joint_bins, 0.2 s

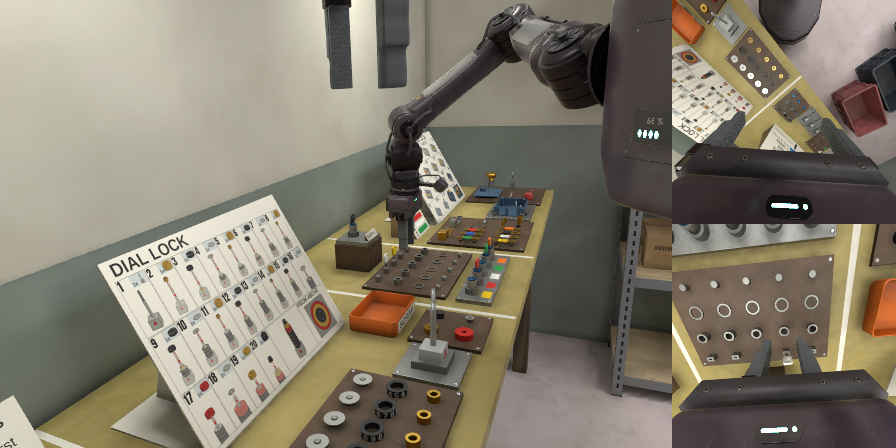R joints 51 116 -92 97 -51 12 119, 176 -636 88, 0 0 -100, 70 72 0, 36. L joints 146 -10 -134 63 -77 72 148, 512 -6 476, 0 0 -100, 0 100 0, 110. Torso joints 799. Base. Camera 673 413 471, -28 -92 -27, -95 31 -6

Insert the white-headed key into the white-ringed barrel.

124 107 139 97 119 135 121 83 128 128 129 129 128 128 128 255 128 128 128 128
